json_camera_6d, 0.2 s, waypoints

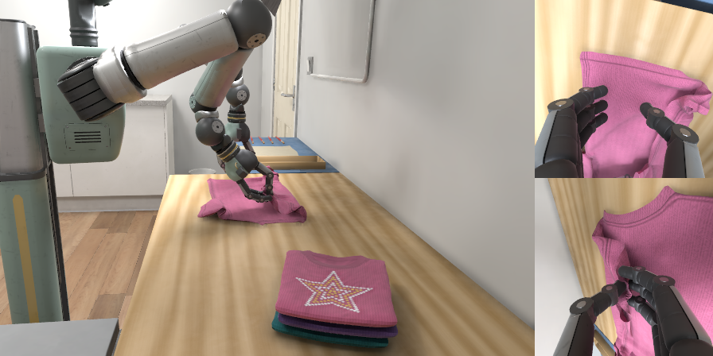R -1 43 1147, 63 71 32, -76 65 5, 1, tips 0 -6 143, 23 2 144, 0 13 147, -23 3 144. L -108 -40 1373, -6 96 26, 97 -1 26, 46, tips 0 33 145, 23 -31 147, 0 -31 147, -23 -31 147. Base. Camera 398, 3 -96 -27
{"right": {"position": [-0.001, 0.043, 1.147], "rotation": [0.171, 0.270, -0.947, -0.756, 0.652, 0.049], "gripper": 0.001, "thumb": [0.000, -0.006, 0.143], "index": [0.023, 0.002, 0.144], "middle": [0.000, 0.013, 0.147], "ring": [-0.023, 0.003, 0.144]}, "left": {"position": [-0.108, -0.040, 1.373], "rotation": [-0.252, -0.265, 0.931, 0.966, -0.012, 0.258], "gripper": 0.046, "thumb": [0.000, 0.033, 0.145], "index": [0.023, -0.031, 0.147], "middle": [0.000, -0.031, 0.147], "ring": [-0.023, -0.031, 0.147]}, "base": [0.000, 0.000, 0.000]}

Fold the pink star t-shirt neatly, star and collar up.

{"right": {"position": [-0.004, 0.043, 1.146], "rotation": [0.171, 0.271, -0.947, -0.779, 0.626, 0.039], "gripper": 0.006, "thumb": [0.000, -0.014, 0.145], "index": [0.023, 0.010, 0.146], "middle": [0.000, 0.012, 0.146], "ring": [-0.023, 0.012, 0.146]}, "left": {"position": [-0.100, -0.043, 1.371], "rotation": [-0.337, -0.262, 0.904, 0.940, -0.044, 0.337], "gripper": 0.042, "thumb": [0.000, 0.030, 0.145], "index": [0.023, -0.030, 0.147], "middle": [0.000, -0.030, 0.147], "ring": [-0.023, -0.030, 0.147]}, "base": [0.000, 0.000, 0.000]}
